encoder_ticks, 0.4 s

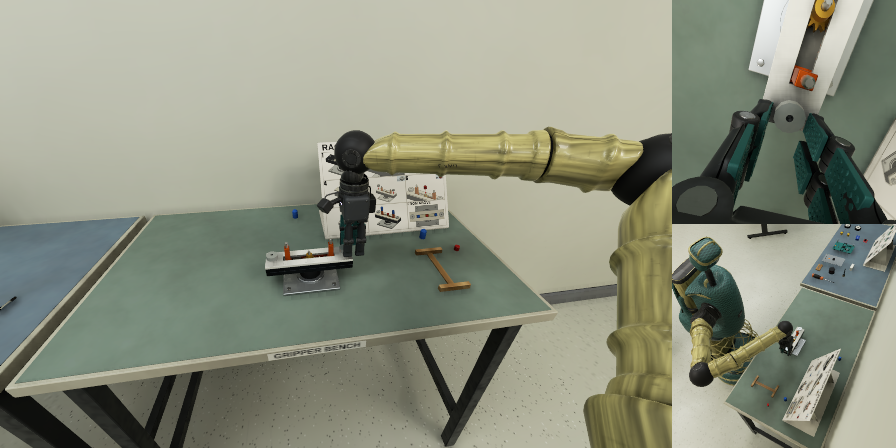R joints 121 50 71 115 110 87 -24, 650 -193 94, 0 0 -100, 100 -9 0, 34. Torso joints 467. Head -14 32. Camera 137 -23 488, 82 -21 -53, -24 -97 0
3424,2613,2854,3352,3298,3033,1778,34,467,1887,2410

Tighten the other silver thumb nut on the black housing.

3386,2605,2894,3330,3284,3055,1237,34,467,1887,2410
